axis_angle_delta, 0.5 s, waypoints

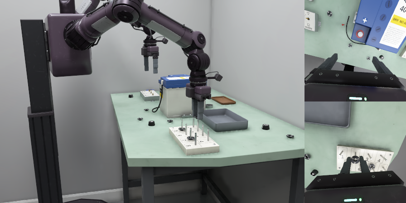R 453 -504 91, 0 1 -100, 0 -100 -1, 27. L 440 -62 226, 0 0 -100, 0 -100 0, 110. Base. Camera -121 -1441 403, 37 90 -23, 92 -38 -2

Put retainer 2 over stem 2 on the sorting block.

right position: 0.1 0.0 -1.9; gripper: 1.7
left position: 0.0 0.0 0.0
base: 0.0 0.0 0.0
